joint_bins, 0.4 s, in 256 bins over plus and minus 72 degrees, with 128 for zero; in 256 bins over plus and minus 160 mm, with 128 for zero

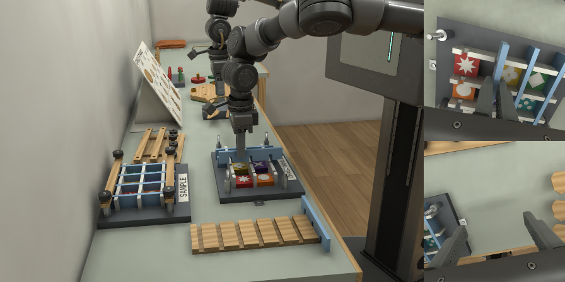R joints 117 46 -118 125 -73 11 6, 440 -310 923, 0 0 -100, -34 -94 0, 85. L joints 105 -9 -119 82 -61 19 -18, 514 -30 848, 0 0 -100, -34 -94 0, 7. Torso joints 664. Base. Camera 982 857 1304, -37 -85 -39, -91 41 -4

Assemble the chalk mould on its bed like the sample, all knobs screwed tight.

128 128 128 128 128 128 128 196 126 128 127 127 129 127 128 0 128 128 128 128
